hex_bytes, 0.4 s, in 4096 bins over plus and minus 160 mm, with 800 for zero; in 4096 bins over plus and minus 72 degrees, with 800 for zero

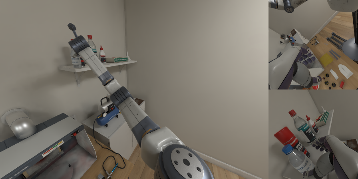R -365 18 660, -80 36 48, 50 -5 86, 78, tips 15 0 124, 21 93 125, 4 93 126, -13 94 122, -28 95 107. L -495 306 -105, 0 100 0, -66 0 -76, 50, tips 15 -14 125, 21 -80 125, 4 -80 126, -13 -80 122, -28 -82 109. Base. Head -59 22. Camera 753, 0 38 93, 100 0 0

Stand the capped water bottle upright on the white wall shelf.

79680B5118008008002F8800800800800800800800800800800800800800800800800800800800800800799800800800800800800800800800800800800800800800800800800800800
